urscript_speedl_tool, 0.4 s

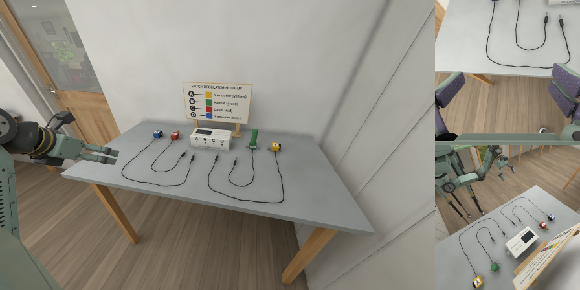R -388 280 369, 0 74 68, 98 12 -13, 120. Base. Camera 517, 0 55 83, 100 0 0

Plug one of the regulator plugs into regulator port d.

speedl(in_tool([0.000, 0.000, 0.000, 0.00, 0.00, 0.00]), a=5)
rq_move(0)
set_base([0.011, 0.016, 0.000])
